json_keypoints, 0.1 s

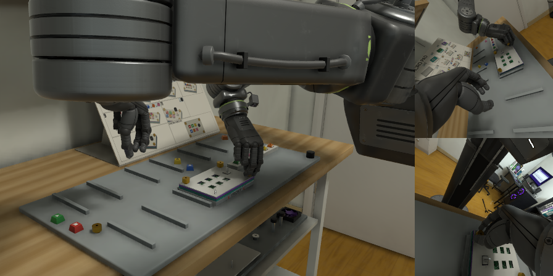R 354 -3 49, 0 0 -100, -90 43 0, 10, tips 17 26 105, 17 52 105, 2 47 105, -9 34 55, -18 33 50. L 443 243 139, 0 0 -100, -34 94 0, 21, tips 13 -22 104, 20 -57 105, 5 -56 106, -8 -34 55, -18 -33 50. Base. Camera -41 673 361, 58 -76 -30, -79 -61 3
{"right": {"points": [354.1, -2.3, 169.4, 367.8, -9.1, 49.5, 340.4, 4.0, 49.4], "thumb": [17.0, 26.5, 104.9], "index": [17.2, 51.9, 105.1], "middle": [1.6, 47.1, 105.3], "ring": [-8.6, 34.4, 55.0], "little": [-18.2, 33.1, 49.9]}, "left": {"points": [442.9, 242.7, 259.2, 435.8, 262.1, 139.2, 449.9, 223.5, 139.2], "thumb": [12.9, -22.5, 103.9], "index": [20.1, -56.6, 105.4], "middle": [5.1, -55.7, 105.6], "ring": [-8.4, -33.5, 55.4], "little": [-17.7, -33.2, 50.1]}, "base": [0.0, 0.0, 0.000]}

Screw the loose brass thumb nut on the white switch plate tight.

{"right": {"points": [354.0, -2.3, 169.3, 370.9, -10.7, 49.3, 337.2, 5.4, 49.2], "thumb": [15.0, 22.5, 104.9], "index": [22.2, 52.9, 105.1], "middle": [1.6, 52.1, 105.3], "ring": [-8.6, 34.5, 54.3], "little": [-17.9, 33.1, 50.0]}, "left": {"points": [442.9, 242.3, 259.3, 435.7, 262.0, 139.4, 449.9, 223.1, 139.3], "thumb": [12.6, -22.1, 104.0], "index": [20.4, -56.6, 105.5], "middle": [5.0, -55.7, 105.6], "ring": [-8.5, -33.6, 54.6], "little": [-18.3, -33.2, 49.4]}, "base": [0.1, 0.1, 0.000]}
